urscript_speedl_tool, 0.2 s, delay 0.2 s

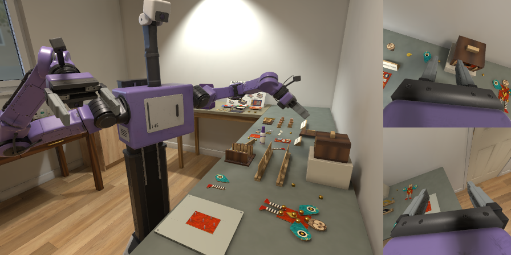R -214 89 429, 64 48 -59, -68 1 -73, 94. L 490 226 890, 71 65 -27, -36 1 -93, 44. Base. Camera 472, -1 29 96, 100 4 0

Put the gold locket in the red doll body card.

speedl(in_tool([0.000, 0.000, 0.000, 0.00, 0.00, 0.00]), a=5) # right
rq_move(0) # right
speedl(in_tool([-0.011, -0.107, 0.126, 0.51, -0.07, -0.48]), a=5) # left
rq_move(136) # left
set_base([0.000, 0.000, 0.00])
